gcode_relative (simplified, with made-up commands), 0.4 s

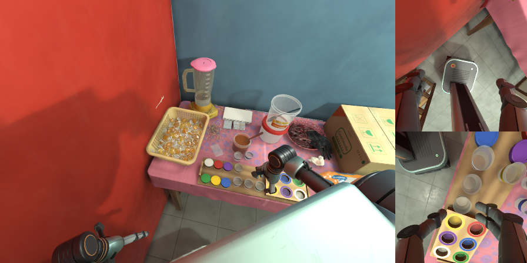R 304 -421 84, 0 0 -100, 99 -16 0, 52, tips 0 -35 145, 12 34 147, -12 34 147. L 272 179 130, 6 -18 -98, 17 -97 19, 126, tips 0 75 145, 12 -74 147, -12 -74 147. Base. Camera 121 -29 863, 57 -23 -79, -37 -93 0

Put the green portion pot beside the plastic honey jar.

T1 G91 G1 X0.2 Y0.3 Z-30.3 A0.0 B0.0 C0.0 S52.8
